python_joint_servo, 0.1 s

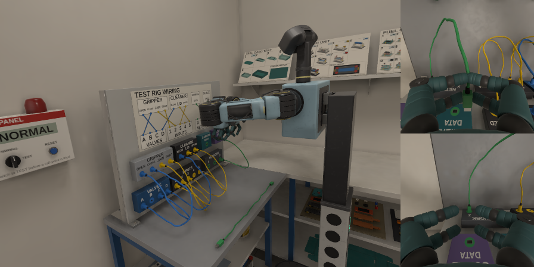R joints 72 29 -71 98 73 -100 -25, 474 -83 249, 4 0 -100, 0 100 0, 22, tips 19 -19 109, 19 19 109, -19 19 109, -19 -19 109. L joints 86 36 -86 106 87 -92 -20, 443 99 267, 0 -1 -100, 0 100 -1, 0, tips 19 5 107, 19 -5 106, -19 -12 107, -19 13 107. Torso joints 861. Base. Camera -190 1090 602, 60 -76 -23, -79 -60 -8
right.servo_j([1.249, 0.504, -1.246, 1.717, 1.276, -1.750, -0.436])
right.gripper.move(0.022)
right.move_thumb(0.019, -0.019, 0.109)
right.move_index(0.019, 0.019, 0.109)
right.move_middle(-0.019, 0.019, 0.109)
right.move_ring(-0.019, -0.019, 0.109)
left.servo_j([1.502, 0.628, -1.496, 1.849, 1.526, -1.612, -0.351])
left.gripper.move(0.000)
left.move_thumb(0.019, 0.005, 0.107)
left.move_index(0.019, -0.005, 0.106)
left.move_middle(-0.019, -0.012, 0.107)
left.move_ring(-0.019, 0.013, 0.107)
torso.move(0.861)
base.move(0.000, 0.000, 0.000)

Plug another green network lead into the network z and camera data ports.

right.servo_j([1.258, 0.643, -1.206, 1.882, 1.371, -1.802, -0.403])
right.gripper.move(0.023)
right.move_index(0.019, 0.020, 0.109)
right.move_middle(-0.019, 0.020, 0.110)
left.servo_j([1.486, 0.512, -1.521, 1.689, 1.497, -1.594, -0.395])
left.move_thumb(0.019, -0.006, 0.096)
left.move_index(0.019, 0.011, 0.090)
left.move_middle(-0.019, 0.007, 0.090)
left.move_ring(-0.019, -0.007, 0.090)
